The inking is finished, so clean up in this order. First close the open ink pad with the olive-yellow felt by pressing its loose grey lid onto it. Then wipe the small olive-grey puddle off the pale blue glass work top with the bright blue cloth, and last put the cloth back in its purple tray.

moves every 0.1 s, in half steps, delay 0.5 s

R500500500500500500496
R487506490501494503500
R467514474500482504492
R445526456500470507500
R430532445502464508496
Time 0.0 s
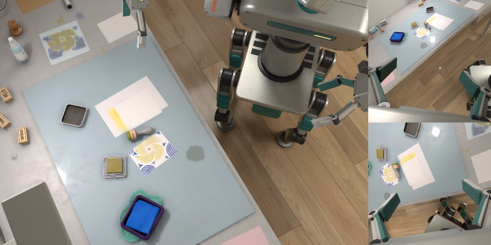C567 R463782453487596474464520591144e468747550 L594770383424565501532536588144e691794362

R425534442501460510500
R423534441500460512496
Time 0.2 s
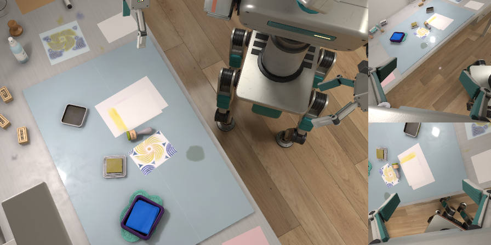C567 R463782453487596474464520591143e468747550 L594770383424565501532536588144e691794362

R421536440500460512500
R420536439502460513496
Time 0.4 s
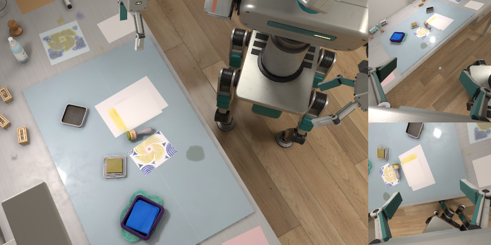C567 R460783450487595473458520589136e467747549 L594770383424565501532536588144e691794362

R421536440502458513500e457524447
R421534440499458513495
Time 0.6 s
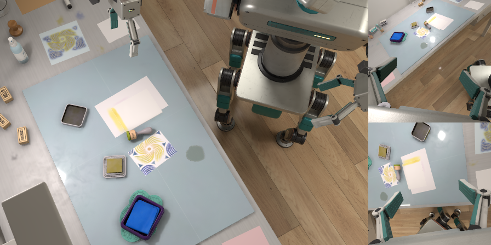C567 R454786445489595472447518583132e464747545 L594770383424565501532536588144e691794362

R421534440499458513500
R422534438500458512496
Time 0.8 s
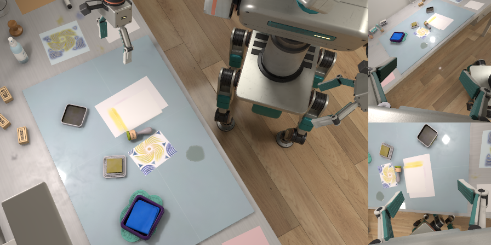C567 R445790439489595471434515574128e459748539 L594770383424565501532536588144e691794362

R421540437500460512500
R422544438500460512495
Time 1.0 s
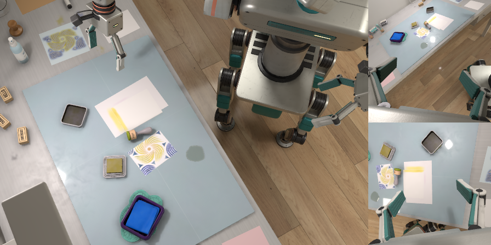C567 R440793435490595471427513568124e457749537 L594770383424565501532536588144e691794362

R427560443500462512500
R439578450500468512500
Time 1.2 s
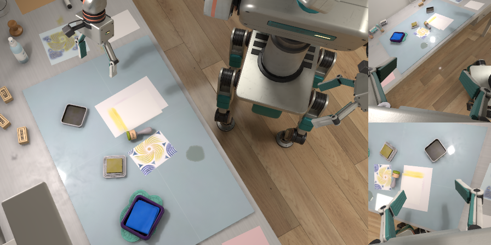C567 R433796430490595470419510557119e453751532 L594770383424565501532536588144e691794362

R456588460500478507500
R473582475499488506500
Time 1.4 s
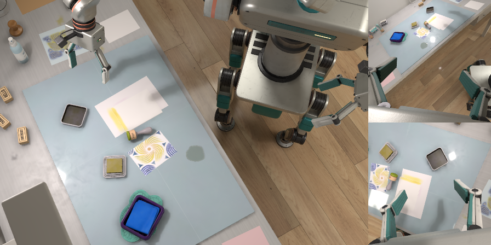C567 R424800423492595469410507544115e448756524 L594770383424565501532536588144e692794362

R489558487
R496532495
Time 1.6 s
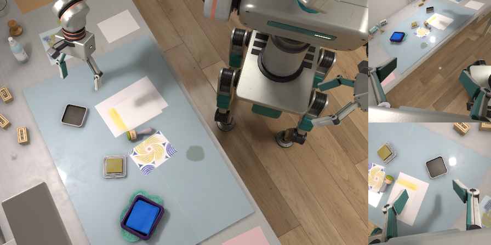C567 R419803419492595468407504535110e446758521 L594770383424565501532536588144e692794362

hold
R500502500500500500500
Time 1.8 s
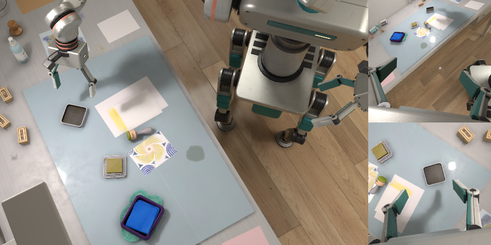C567 R413812414493595468403501525110e443766514 L594770383424565501532536588144e691794362

hold
hold
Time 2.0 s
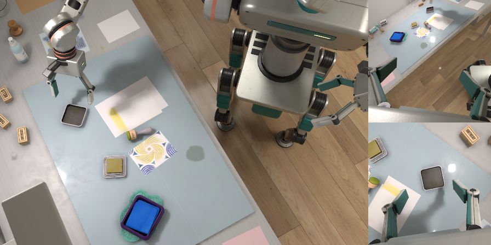C567 R412818413493594468403500523110e442768513 L594770383424565501532536588144e691794362

R498504499500500500495
R494520494
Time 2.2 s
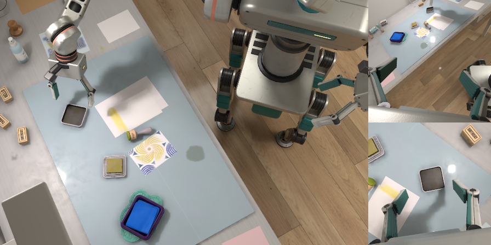C567 R412820412492594467403500522110e442768513 L594770383424565501532536588144e691794362

R489542487500500500489
R486564480
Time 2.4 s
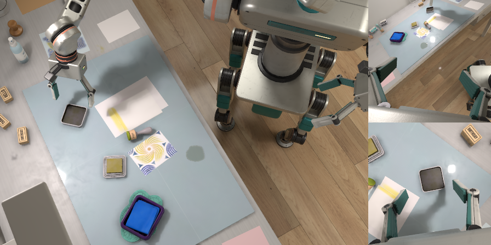C567 R412820412492594467403500522110e442767514 L594770383424565501532536588144e691794362

R484576477
R487570479
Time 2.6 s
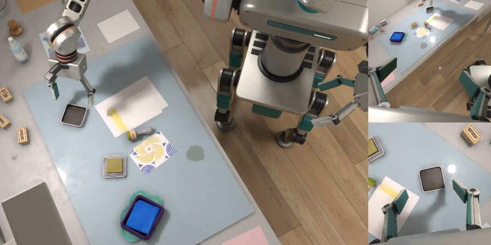C567 R412820412492594467403500522110e442768513 L594770383424565501532536588144e691794362

R492556482
R497532489
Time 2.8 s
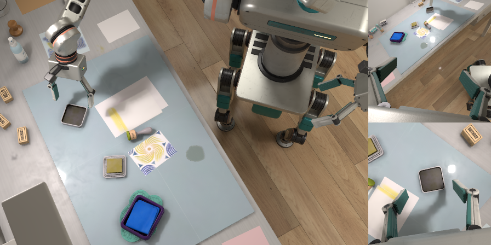C567 R411823412492594467403500522099e442769513 L594770383424565501532536588144e691794362

R499514495500500500497
hold
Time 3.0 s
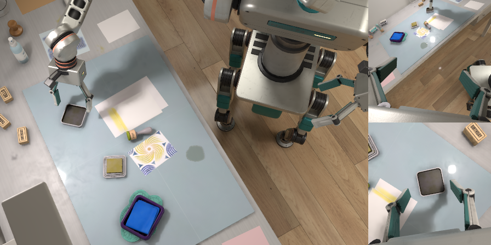C567 R410828410493594467403500522099e442771512 L594770383424565501532536588144e691794362

R500500500500500500467
hold
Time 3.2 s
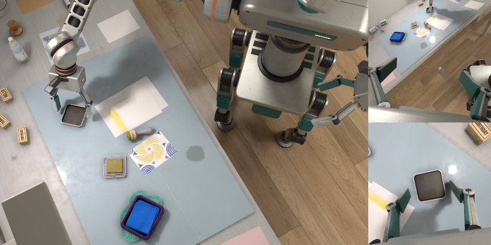C567 R409834408493594467403500522099e441776509 L594770383424565501532536588144e691794362

hold
hold
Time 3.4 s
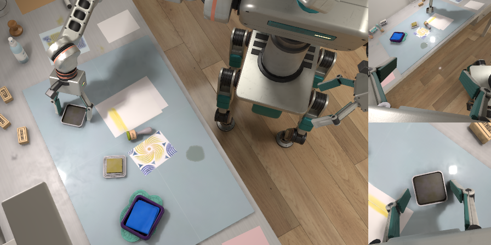C567 R408837407493594467403500522099e441779508 L594770383424565501532536588144e691794362

hold
hold
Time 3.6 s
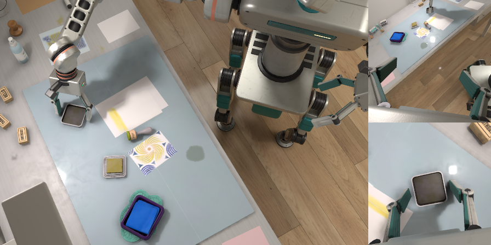C567 R408837407493594467403500522090e441779508 L594770383424565501532536588144e691794362

R500484500 L460510497505500503496
R501466498 L420522495510500506492
